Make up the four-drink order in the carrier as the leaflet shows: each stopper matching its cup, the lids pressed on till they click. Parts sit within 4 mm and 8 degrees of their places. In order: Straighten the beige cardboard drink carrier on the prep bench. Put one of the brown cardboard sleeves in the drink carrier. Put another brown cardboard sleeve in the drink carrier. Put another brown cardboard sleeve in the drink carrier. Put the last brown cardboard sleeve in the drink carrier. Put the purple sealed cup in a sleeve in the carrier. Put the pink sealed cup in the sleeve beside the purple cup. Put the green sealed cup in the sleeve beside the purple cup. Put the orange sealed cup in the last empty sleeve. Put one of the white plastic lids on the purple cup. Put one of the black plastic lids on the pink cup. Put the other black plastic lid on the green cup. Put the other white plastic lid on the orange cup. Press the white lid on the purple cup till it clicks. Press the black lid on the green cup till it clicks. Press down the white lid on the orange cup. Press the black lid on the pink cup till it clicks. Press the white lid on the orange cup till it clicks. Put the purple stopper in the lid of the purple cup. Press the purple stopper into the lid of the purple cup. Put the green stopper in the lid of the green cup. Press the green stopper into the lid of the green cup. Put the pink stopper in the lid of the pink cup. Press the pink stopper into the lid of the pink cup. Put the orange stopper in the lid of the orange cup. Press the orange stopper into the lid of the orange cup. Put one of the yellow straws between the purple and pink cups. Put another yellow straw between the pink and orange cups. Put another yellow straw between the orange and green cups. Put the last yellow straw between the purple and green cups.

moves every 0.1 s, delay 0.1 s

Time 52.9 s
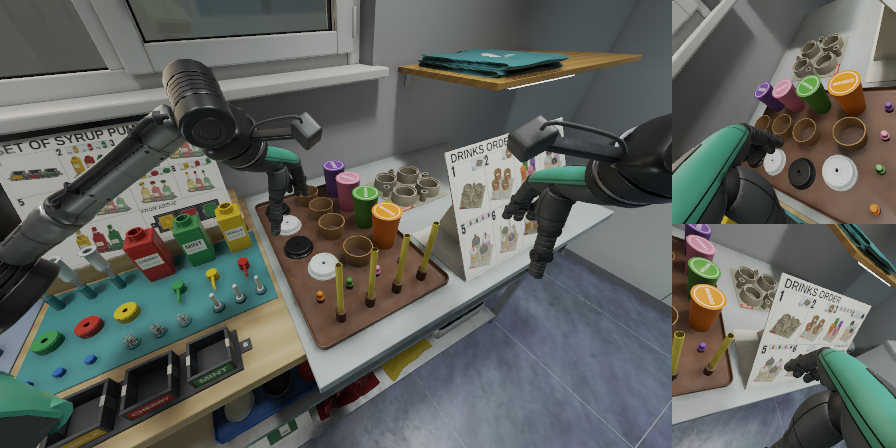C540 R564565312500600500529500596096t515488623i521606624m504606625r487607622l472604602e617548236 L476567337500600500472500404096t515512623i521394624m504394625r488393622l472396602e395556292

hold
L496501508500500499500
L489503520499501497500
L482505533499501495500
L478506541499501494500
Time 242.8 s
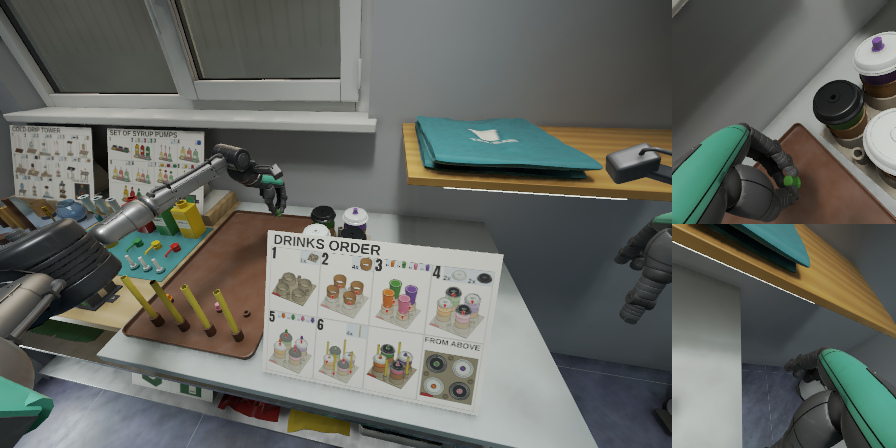C536 R594567300501600500569499572096t515488623i521606624m504606625r487607622l472604602e621556219 L456601403498600498463497407004t515463624i524443625m506446625r490458556l478458551e409557305

L551490516501488499500
L553493514501490499500
L549501510501492500500
L541508507
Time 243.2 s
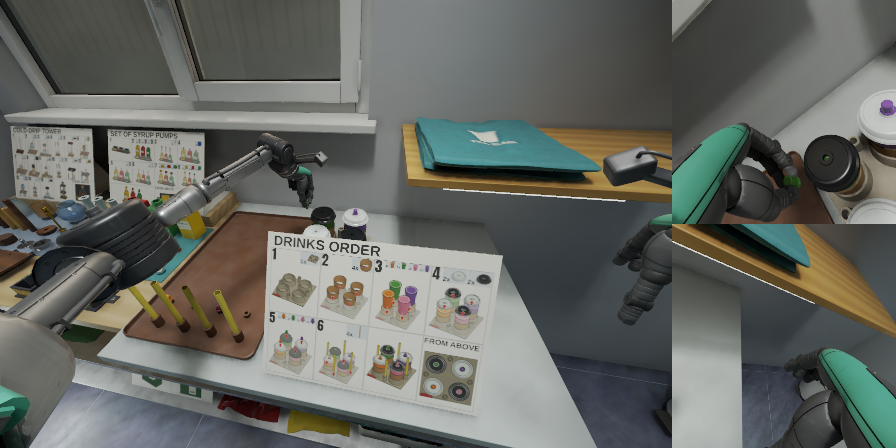C536 R594568300501600500569499572096t515488623i521606624m504606625r487607622l472604602e621556219 L477598410500600499478499402004t515463624i524443625m506446625r490458556l478458551e427554312

L527511504t501491497i498507498m500502499r500499500
L513507502t501493498i498506498m500501500
hold
hold
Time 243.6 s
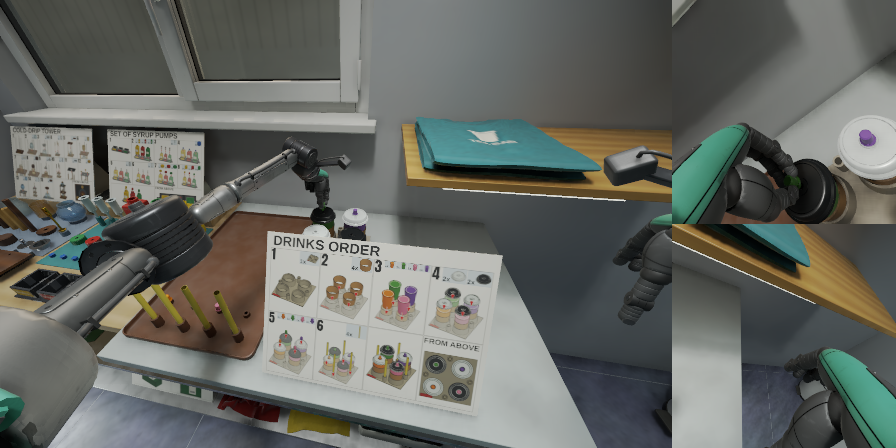C536 R594568300501600500569499572096t515488623i521606624m504606625r487607622l472604602e621556219 L486601411499600500481500402004t515463624i524442626m506445625r490457556l478458551e438554314

hold
L499501500499500500500
L499503501498500500500
L499503501
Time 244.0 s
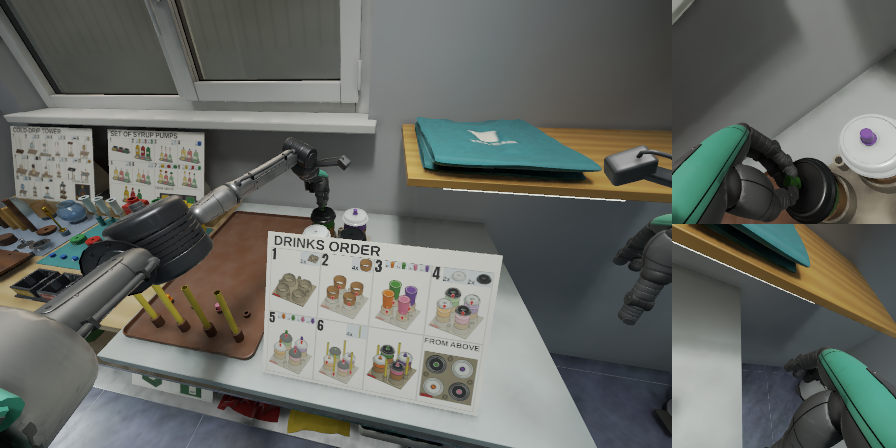C536 R594568300501600500569499572096t515488623i521606624m504606625r487607622l472604602e621556219 L486601411499600499481499402004t515463625i524442626m506445625r490457556l478458551e439554314

L500503500
L499503500
L499503501
L499503501
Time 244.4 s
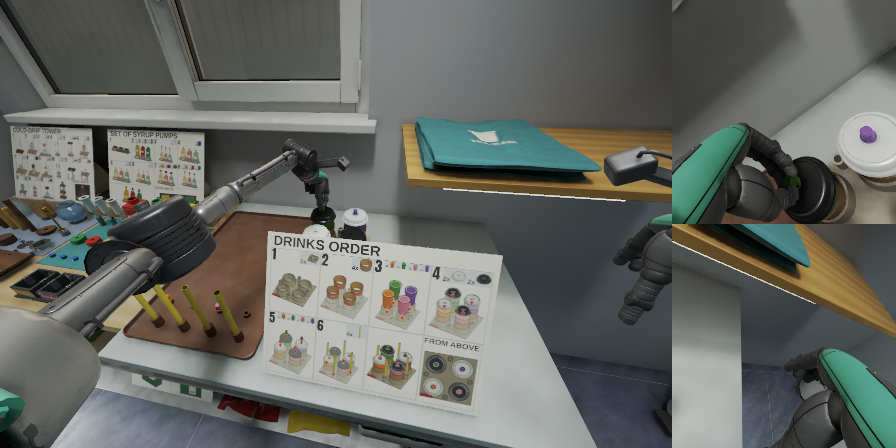C536 R594568300501600500569499572096t515488623i521606624m504606625r487607622l472604602e621556219 L486602411500600498481498402004t515463625i524442626m506445625r490457556l478458551e440554314

L499503501
L499504501
L499505501t501491497i499507498m500502499
L499507501t502489496i498508497m500503498
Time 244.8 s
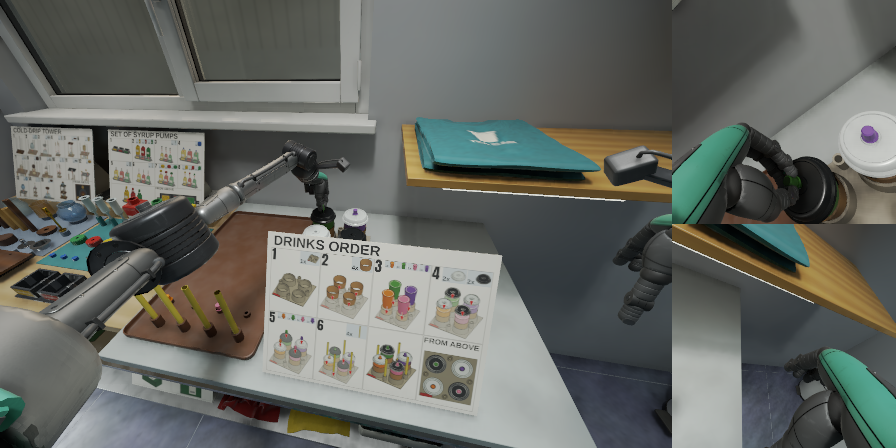C536 R594568300501600500569499572096t515488623i521606624m504606625r487607622l472604602e621556220 L486603412500600499481499402004t515463625i524443625m506446625r490457556l478458551e440555314

L499508500
L499508500
L499506500m500502499
hold
hold
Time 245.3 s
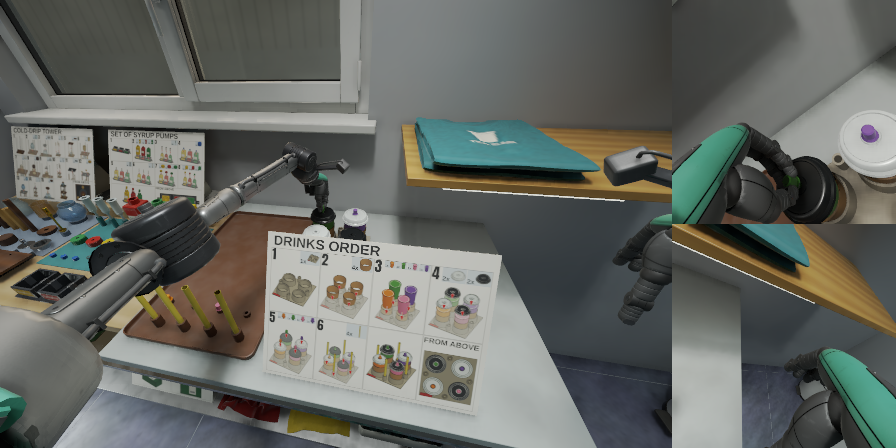C536 R594568301501600500569499572096t515488623i521606624m504606625r487607622l472604602e621556220 L486604412500600499481499402004t515463624i523443625m507446625r490457556l478458551e441555314

L499502500
L499498500
L499496500
L500494500t502491498m500502500
L500494499t502493498i499507498m500501500
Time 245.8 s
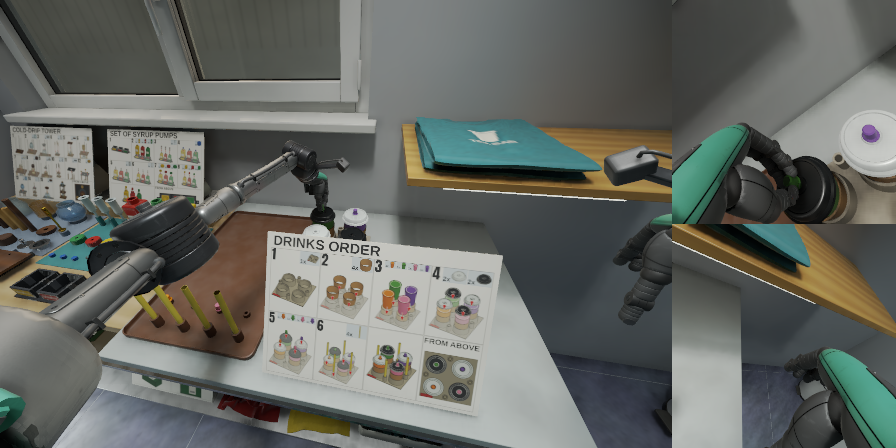C536 R594568300501600500569499572096t515488623i521606624m504606625r487607622l472604602e621556219 L485603412499600498481498402004t515463624i523443625m507446625r490457556l478458551e441555314

Lt502492498
L500498499t501491497i499508497m499502499
L500500500t501489497m499503499
L500501501t502489496
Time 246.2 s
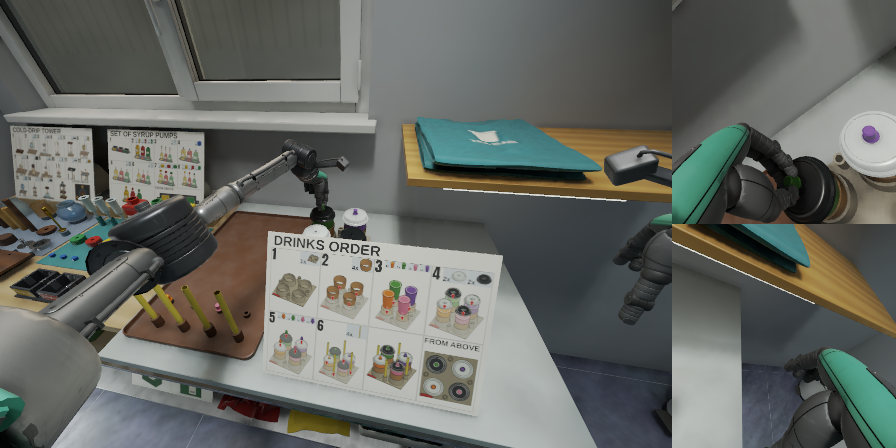C536 R594568300501600500569499572096t515488623i521606624m504606625r487607622l472604602e621556219 L486602412499600498481498402004t515464624i524443625m506446625r490457556l478458551e440554314

L499501501i498508497
L499501501m500503498
L499502501
L499502500t502493498i498507498m500501499
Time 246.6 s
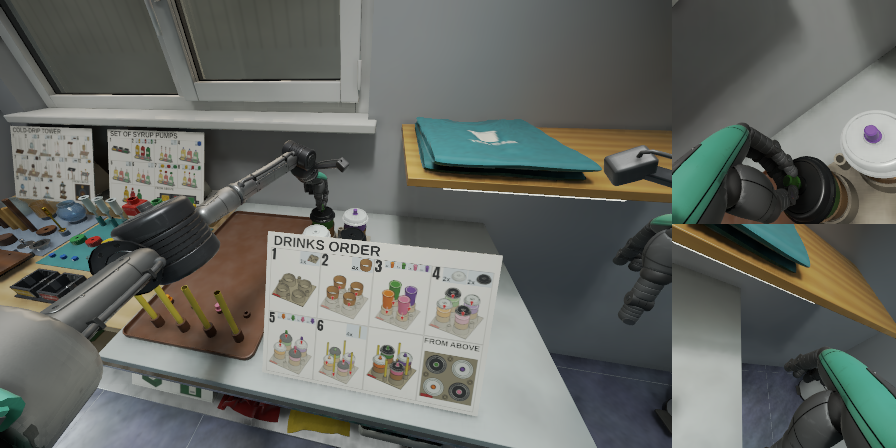C536 R594568300501600500569499572096t515488623i521606624m504606625r487607622l472604602e621556219 L485603413500600499481499402003t515463624i524443625m506446625r490457556l478458551e441555314

L499504500
L499506500
L499508500t502491497
Lt502490497i499507497
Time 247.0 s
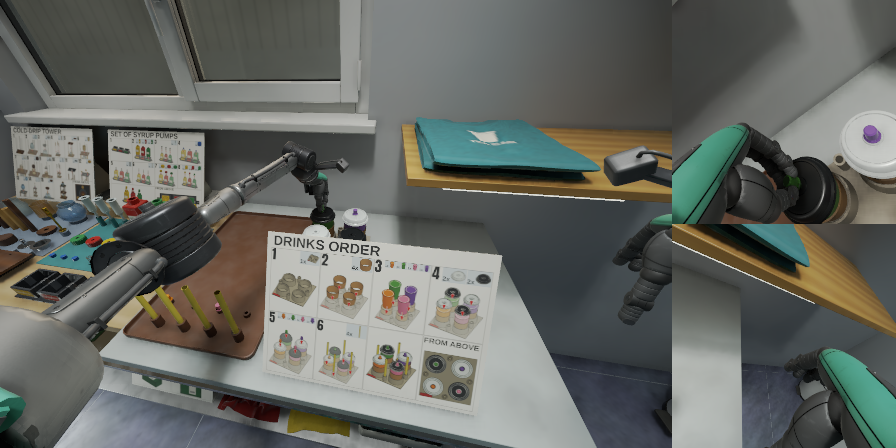C536 R594568301501600500569499572096t515488623i521606624m504606625r487607622l472604602e621556220 L486603413500600499481499402004t515464624i524443626m506446625r490457556l478458551e441555314

L498507501t502489497i498508497m500502500
hold
hold
L498502500
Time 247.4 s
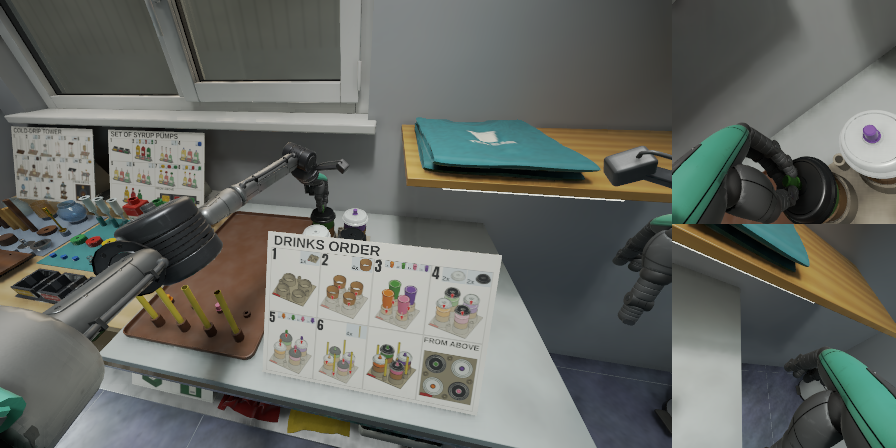C536 R594568301501600500569499572096t515488623i521606624m504606625r487607622l472604602e621556220 L486604413500600499481499402004t515464624i523443625m506447625r490457556l478458551e442555314

L498499500
L498496500
L499494500
L500494500t502493498i499507498m500501499
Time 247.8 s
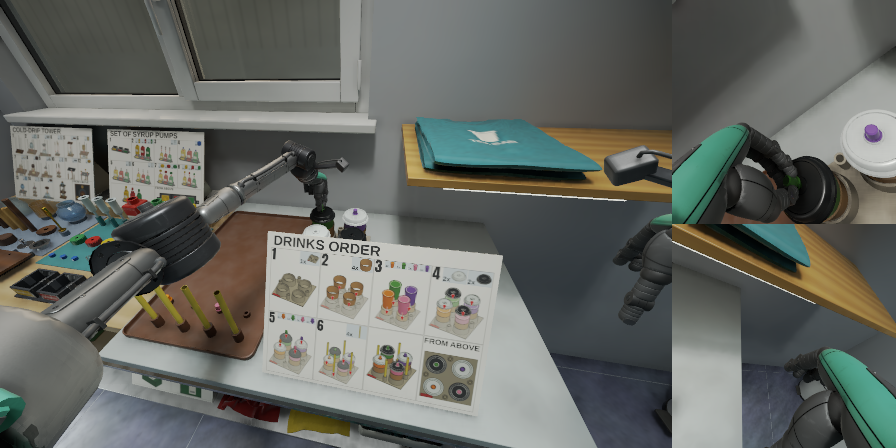C536 R594568300501600500569499572096t515488623i521606624m504606625r487607622l472604602e621556219 L485603412500600498481498402004t515463624i523443626m506446626r490457556l478458551e441555314

Lt502492498
L501498499t502491497i499508497
L500500500t502490497m500502499
L499501501t502489496i498509496
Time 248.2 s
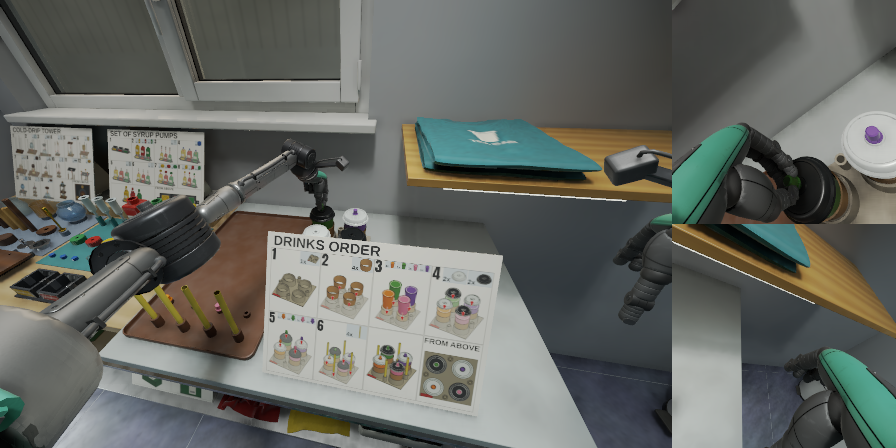C536 R594568300501600500569499572096t515488623i521606624m504606625r487607622l472604602e621556219 L485602412500600498481498402004t515463624i524443626m506446625r490457556l478458551e441554314

L499501501t502488496i498510496m500504498
L500501501
L499502500m500503499
L499503500t501492498i498508498m500501500
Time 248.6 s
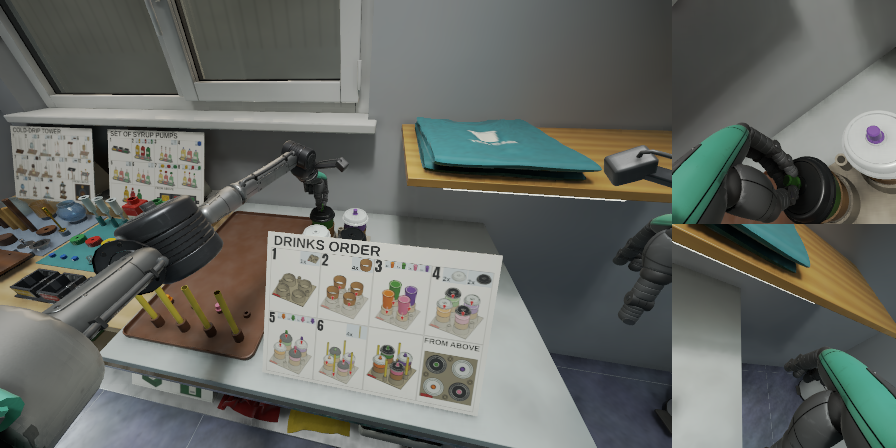C536 R594568300501600500569499572096t515488623i521606624m504606625r487607622l472604602e621556219 L485603413500600499481499402003t515463624i524443625m506447625r490457556l478458551e442554314

L498504500
L499506501t502490497i498508497
L498508501t502489497i498508497m500502499
L499508501t502487496i498508497m500503499
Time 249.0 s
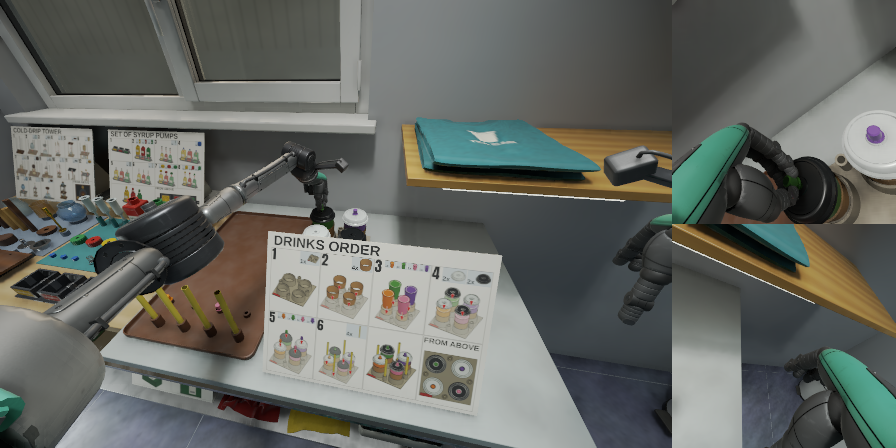C536 R594568301501600500569499572096t515488623i521606624m504606625r487607622l472604602e621556220 L485603414500600499481499402004t515464624i524444625m506447626r490457556l478458551e442555314

hold
hold
L498507500
hold
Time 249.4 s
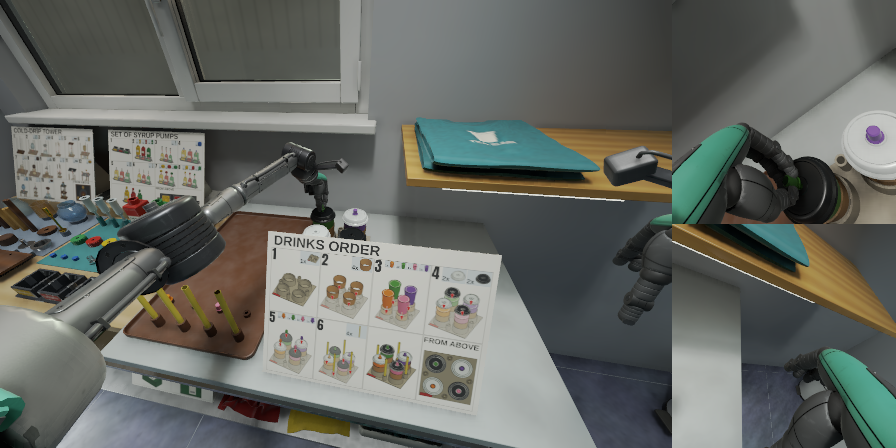C536 R594568301501600500569499572096t515488623i521606624m504606625r487607622l472604602e621556220 L485604414500600499481499402003t515464624i524444625m506447626r490457556l478458551e443555315

hold
L498503500
L498499500
L499497501
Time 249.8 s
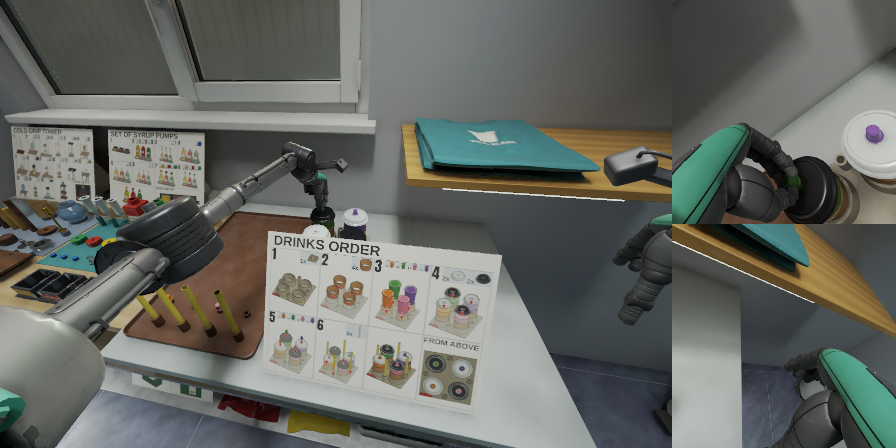C536 R594568300501600500569499572096t515488623i521606624m504606625r487607622l472604602e621556220 L485604413500600499481499402003t515463624i524443626m506447626r490457556l478458551e442555314

L499495500
L500494499t502491497i498507497m500502498
L500495498i498508497
Lt503490497
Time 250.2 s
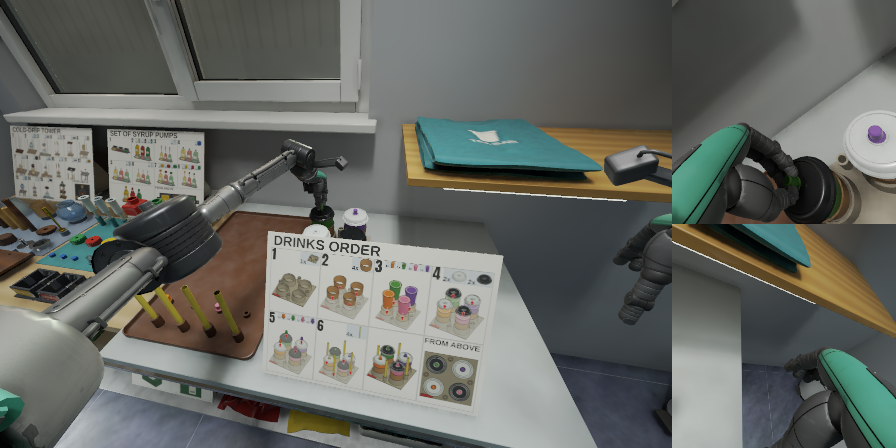C536 R594568300501600500569499572096t515488623i521606624m504606625r487607622l472604602e621556219 L485602413499600498481498402004t515463624i524443626m506447625r490457556l478458551e442554314

L500500499t503488496i498509497m500503499
L500501500
L500502501t502488496
L499501501i498510496
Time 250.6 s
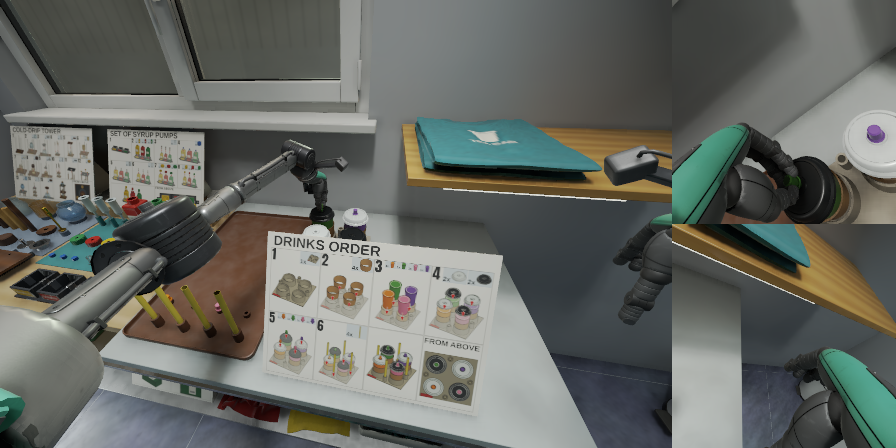C536 R594568300501600500569499572096t515488623i521606624m504606625r487607622l472604602e621556219 L485603413500600498481498402003t516463624i524443626m506447625r490457556l478458551e442554314

L499502501t502490497i498509497m500502499
L499503500t502492497i498507497m500501499
L499504500
L498506500t502490497i498508497
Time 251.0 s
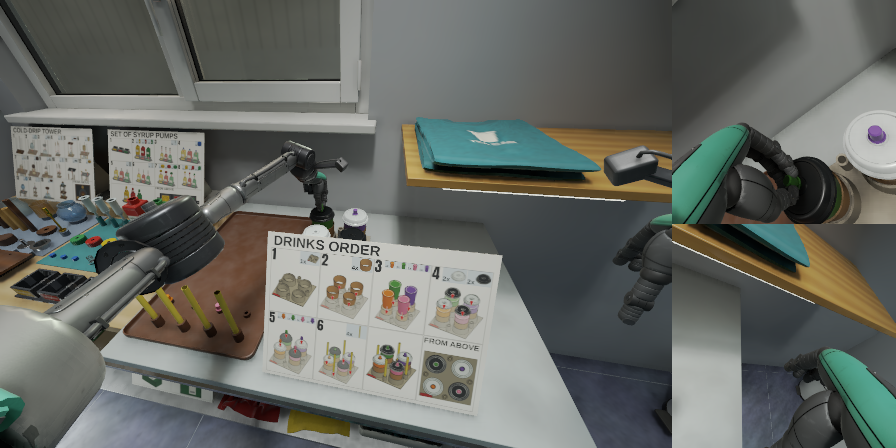C536 R594568300501600500569499572096t515488623i521606624m504606625r487607622l472604602e621556220 L485603414500600499481499402004t515464624i524443625m506447625r490457556l478458551e442554314

L498507501t502488497
L499507501t502487496i498509497m500502499
hold
Lm500503499
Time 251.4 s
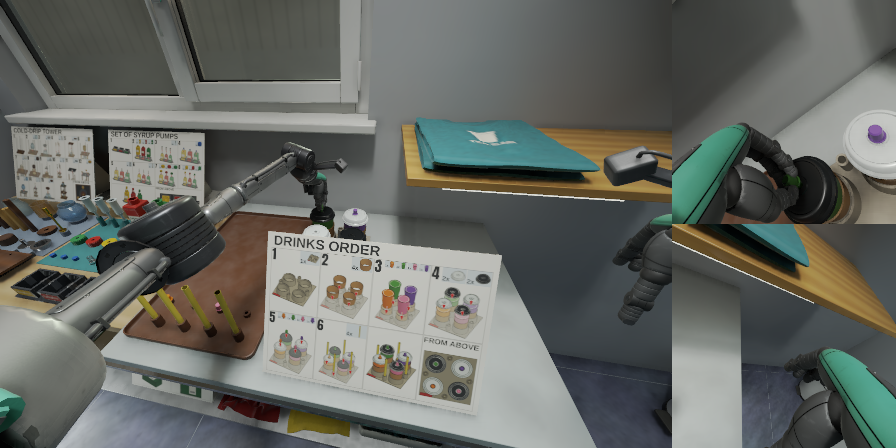C536 R594568301501600500569499572096t515488623i521606624m504606625r487607622l472604602e621556220 L485604414500600499481499402003t515463624i524443625m506447625r490457556l478458551e443555315

Li498509497
L498506500
L498503500
L499499500
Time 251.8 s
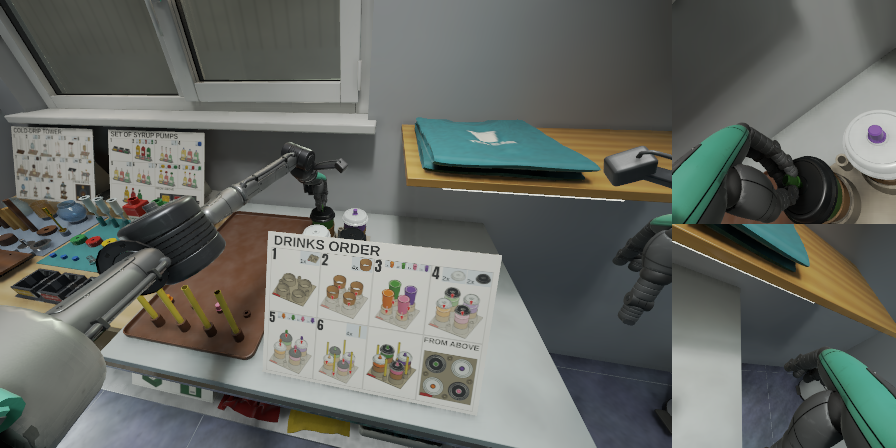C536 R594568301501600500569499572096t515488623i521606624m504606625r487607622l472604602e621556220 L485604414500600499481499402003t515463624i524443626m506447625r490457556l478458551e443555315

L499496500
L499494500
L500494496t502492498i498508497m500502499
L502495493t502491498i498509497e488499500
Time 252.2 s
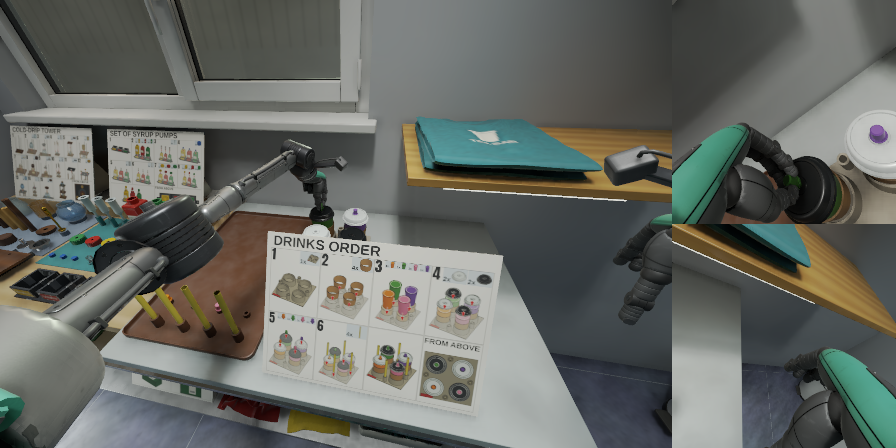C536 R594568300501600500569499572096t515488623i521606624m504606625r487607622l472604602e621556219 L484603413499600498481498402003t515463624i524443626m506446625r490457556l478458551e442554314

L501497494t502489497m500503499
L500499498t502488496i498510497
L500500500
L500502500i498510496
